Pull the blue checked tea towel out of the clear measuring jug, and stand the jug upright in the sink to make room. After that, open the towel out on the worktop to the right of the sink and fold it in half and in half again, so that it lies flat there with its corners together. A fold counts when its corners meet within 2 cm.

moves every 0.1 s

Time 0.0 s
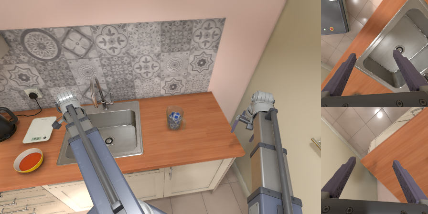C546 R601677371500600500419500559080e593615348 L409677371500600500419500559080e424615350

R501499499500500500462 L501499499500500500460
R497499502501502502500 L507499504500502498460
R492499507502505506500 L517498512499504494460
R486498513503508510500 L529497521499507489500
R482497518504510513500 L538496527498510485460
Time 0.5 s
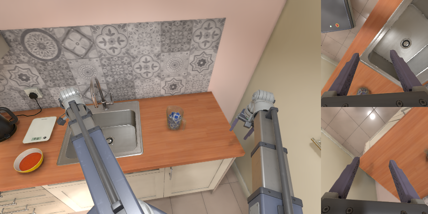C546 R597677375491600503424491565059e594615349 L417677377511599498424509564061e424615355

R479495520504511515500 L543493531499511483463
R478492520504511516500 L544491532500511483500
R478490520503511516500 L544489531500511483500
R478488520503512517500 L545487531501511483500
R478486520502512517500 L544485531502511482500
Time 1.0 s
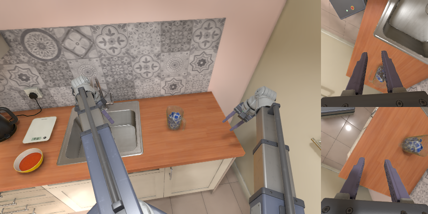C546 R585673386465593513445469577042e598615353 L439673393538592493444529578029e427615373

R478485520502511517500 L544482531502511482500
R477483520501510517500 L544480532503510482500
R477481520500510517500 L545479532504509482500
R476480521499510517500 L546477532504509482500
R477478521499510517500 L546476532504509482500
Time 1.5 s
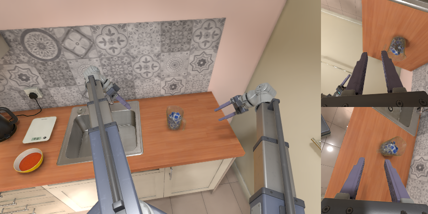C546 R573664397443579521471456585042e600615359 L462663410563577489469538587029e431615391

R476476521499510518500 L546474533505509482500
R475475522498509518500 L546473533506508482500
R474474523498508518500 L545473532506507483500
R473473524497508518500 L546473532507507484500
R471473526496508518500 L546474532507506485500
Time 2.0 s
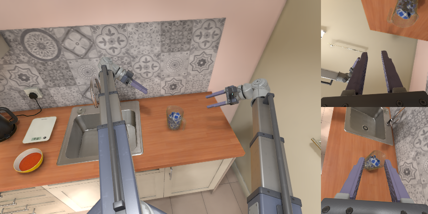C546 R559652409425560528499456590042e599615366 L485651427581557485493534594029e440615410

R468473528495508518500 L546476532507505486500
R464474531494507516500 L546479533507505488500
R462478534494507515500 L547482534508505490500
R459483537493506511500 L548486534508504492500
R458490537492506508500 L548491534508504495500
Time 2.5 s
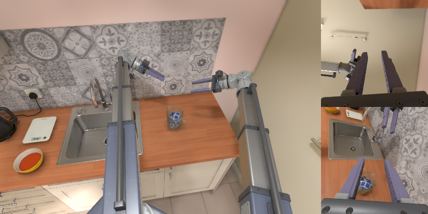C546 R540642426416544532519469593042e588615380 L508642445588544484507522597029e455615428

R458496537492505505500 L548496533508503498500
R459500536493504502500 L547500533508503500500
R464502532494503501500 L542502529507503501500
R473502524495503500500 L532502522505502501500
R483500514497502500500 L520500512503501501500
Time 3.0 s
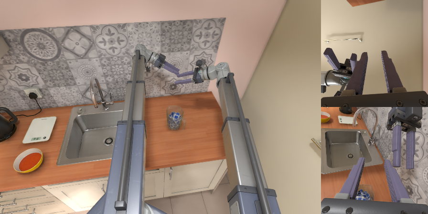C546 R523643442417545532526481595042e572615396 L528643459588545484512511599029e474615443

L508498504
R499498499 L502498499501500500500
hold
L500498498
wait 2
R501498498
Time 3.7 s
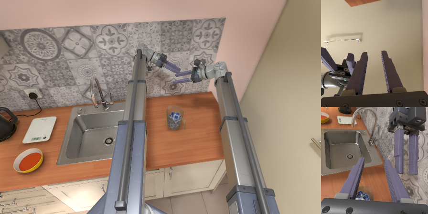C546 R521643443417546532526481595042e570615398 L530644460588546484512510599029e476615444

R502498497
hold
hold
R500498498
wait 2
R501500499 L501500499
R501504499e500506500 L501504499e500506500
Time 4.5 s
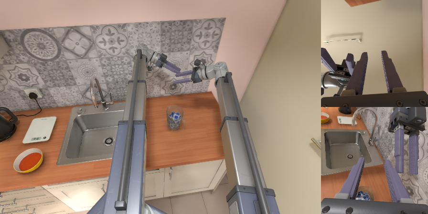C546 R521643443417546532526481595042e570615398 L530644460588546484512510599029e476615445

R501509498e500511500 L500509498e500511500
R500514498e500516500 L500514498e499516500
R500518498e500520500 L500518498e500520500
R500522499e499522501 L501522499e501522500
R501526499e498523501 L501526499e501523500
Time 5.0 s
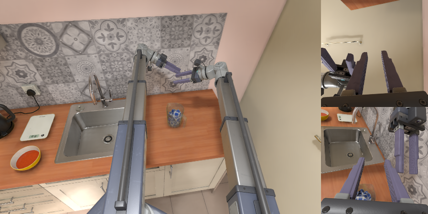C546 R521644443417546532526481595042e570615398 L530644460588546484512510599029e476615444

R501528499e498524501 L501528499e502524500
R500527498e499524500 L500527498e501524499
R500524498e499524500 L500524498e500524500
R500525498e499524500 L500524498e500524500
R501524499e500523500 L500524499e500523500
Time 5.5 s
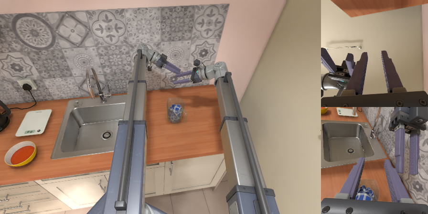C546 R521644443418547532526481595042e570615398 L530644460587547485512510599029e476615444

R501524499e500524500 L500525499e500524500
R501524499e500524500 L501524499e500524500
R500524498e499524500 L501524498e500524500
R500524498e499524500 L501524498e500524500
R500524498e499523500 L500524498e500523500
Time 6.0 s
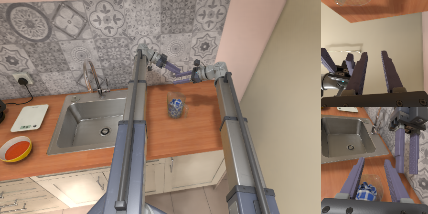C546 R521644443418547532526481595042e570616398 L530644460587547485512510599029e476616444

R501525499e499524501 L500525499e500524500
R501525499e500524501 L500525499e500524500
R500525499e499523500 L500525499e500523500
R500524498e500523500 L501524498e500523500
R500525498e499524500 L501525498e500524500
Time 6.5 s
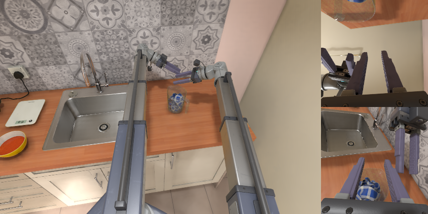C546 R521644443418547532526482595042e569615398 L530645460587547485512510599029e476615444

R501524498e500524500 L501524499e500524500
R501524499e500523500 L500524499e500523500
R501524499e500523500 L500523499e499523500
R500523499e500523500 L500523498e499523500
R500519499e501523500 L500520498e499523500
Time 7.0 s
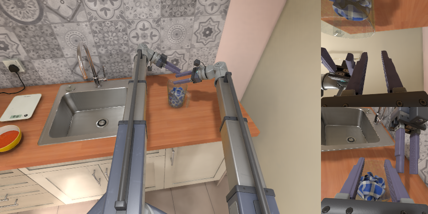C546 R521644443418547532526482595042e570615398 L530644460587547485512510599029e476615445

R500515499e501520499 L500515499e498520500
R501510498e501513499 L500509499e499513501
Re500505500 L501503499e500505500
Le500501500
hold
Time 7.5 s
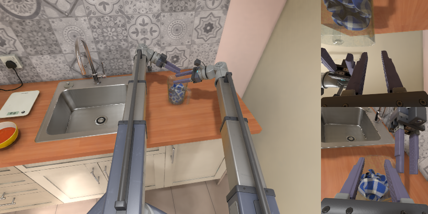C546 R521643443417546532526481595042e570615398 L530644460588546484512510599029e476615445

hold
L500506499501500504500
L499514498501500508500
L500521498502500512500
L499525499503500514500
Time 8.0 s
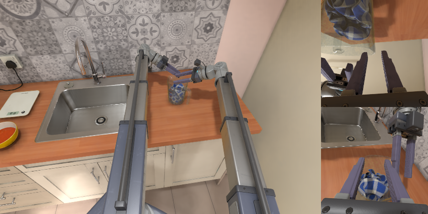C546 R521643443417546532526481595042e570615398 L529650460581556485511509599029e478615444

L499522499503500513500
L500516499502500510500
L500508499
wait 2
L500499498500500500471
hold
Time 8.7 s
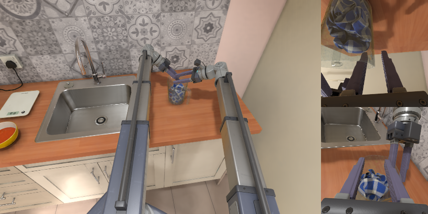C546 R521643443417546532526481595042e570615398 L529656460574566487510508599029e483615443

hold
hold
hold
hold
hold
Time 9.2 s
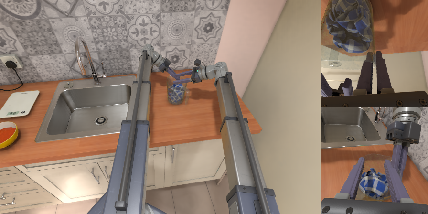C546 R521643443417546532526481595042e570615398 L529656460574566487510508599006e483615443

hold
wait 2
R501505504499500497500
R502513508497500493500
R502522508495500488500
R502528505494500485500
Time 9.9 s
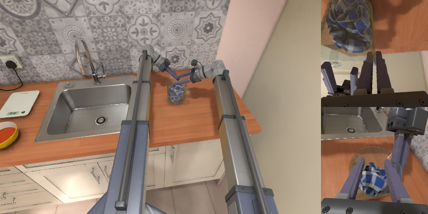C546 R521649446421554530525483595042e568615402 L529656460574566487510508599006e483615443

R501530502494500483500
R501529500494500483500
R502528499494500483500
R502527499494500483500
R502522499496500486500 L500501503
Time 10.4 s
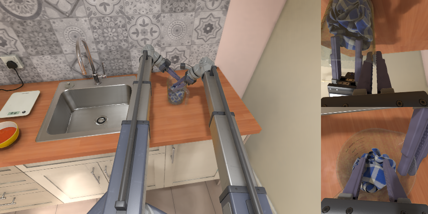C546 R521664448444580520520490598037e557615411 L530656461574567488510507599006e483615444

R502515498499500490490
R502505497502500496490
R502498496504500500490
hold
R502494496505501502500
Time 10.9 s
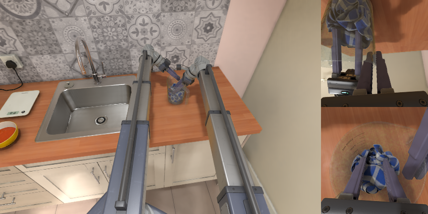C546 R521668447450585516518492598031e552615412 L529656460574566487510508599006e483615443

R502494497505501502490
R503495498503501502490
R503495498502500501490
R503496498502500501490
R503496498502500501490
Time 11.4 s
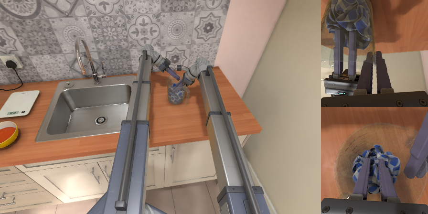C546 R521667447449584519519489598014e553615410 L529656460574566488509508599006e483615443

R502497499501500501492
R502497499501500501493
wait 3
R501498499
hold
hold
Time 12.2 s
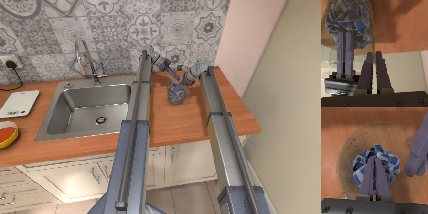C546 R522667447449583520519488597004e553615409 L529656460574566487510508599006e483615443

hold
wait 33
R501493499501500504500
R500486499503500509500
R501478499506500514500
R501472498507500517495
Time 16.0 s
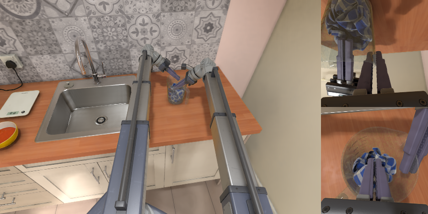C546 R522662447438575524521486597003e558615407 L529656460574566487510508599006e483615443

R500468498507500518500
R500465499507500518500
R499464499507500518500
R500461499508500518500
R500460499508500518500
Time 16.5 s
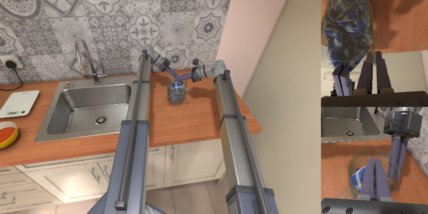C546 R522645446418548532526481595002e569615402 L529656460574566487510508599006e482615443

R500459499507500518500
R501458499507500519500
R501456499507500519500
R500455498508500519500
R500456498508500518500
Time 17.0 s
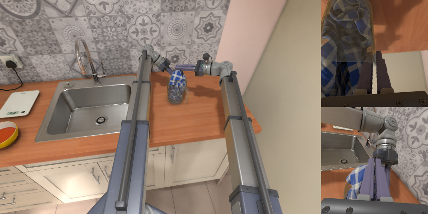C546 R521624446408515536533479592002e575615399 L529656460574566487510508599006e482615443

R501455499507500518500
R501455499507500518500
R501455499507500518500
R500456499507500518500
R500463499506500515500
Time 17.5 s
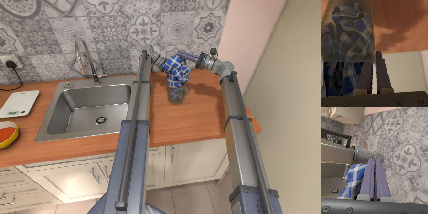C546 R522604447408482536539480590002e576615399 L529656460574566487510508599006e482615443

R500472498505500511500
R501483498503500506500
hold
hold
hold
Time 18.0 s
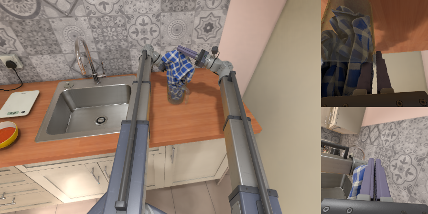C546 R522598447410474535540480589002e574615400 L529656460574566487510508599006e482615443

R504492493501500503500 L498492498501499496500
R508484485502500506500 L493484497501497492500
R513478476504500509500 L480479492501494489500
R517475470504500510500 L467479488500492490500
R520478466504500509500 L455485485500491494500
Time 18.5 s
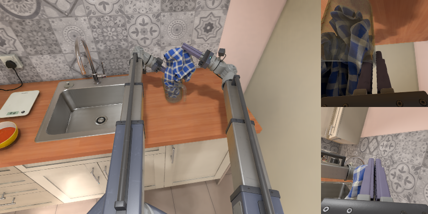C546 R527591437414461533543481588002e577615393 L519649458583555495502506600006e471615437

R521483464503500507500 L449492484499490498500
R521489463502500504500 L448496484498490500500
R522492462501500503500 L447498484498490500500
R522495463 L447498484499490500500
R522497463501500501500 L446498483499489500500
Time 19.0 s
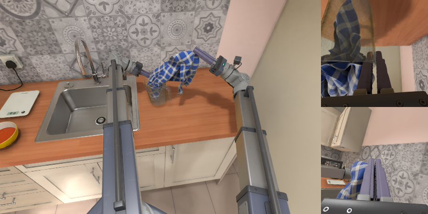C546 R537587421417456533544482588002e584615376 L495649451584554508486507599006e448615421

R522498463 L447498483498489500500
R522498463 L447498484498490500500
R522499463 L447498484498490500500
R522500463 L447498484498490500500
R521500463500500499500 L448498484498490499500
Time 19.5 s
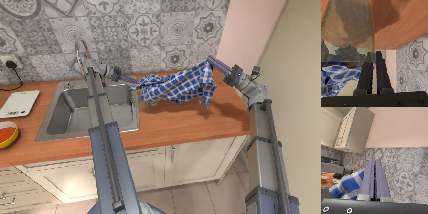C546 R549587401416456533544481588002e593615358 L465649442581554523466510594006e426615405

R522500464 L447498484499490499500
R522500464 L447498484499489500500
R522500464500499499500 L447498484498489500500
R521501463 L447498484498489499500
R521501464500500499500 L447498485498490500500
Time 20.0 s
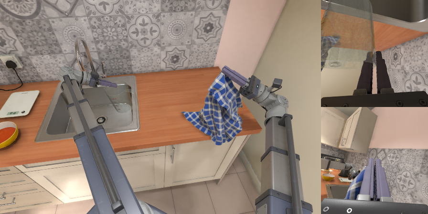C546 R560588383416457532543481588002e602615341 L437649434576554537449513585006e406615391

R522500464 L447500484498490500500
R522500464500500500500 L448502484497490501500
R522501463 L449508484496489504500
R521501465500500500500 L455513487496490507500
R518501471500500499500 L469514490496493508500
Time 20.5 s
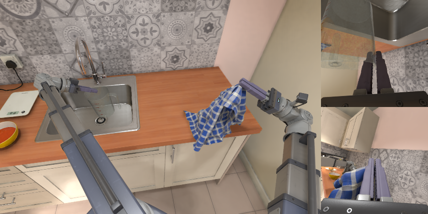C546 R570589367415458533544481588002e610615324 L413652428566560546435513575006e389615380

R514500480 L484512494496496508500
R508500489 L495507498497498505500
L500502499
hold
hold
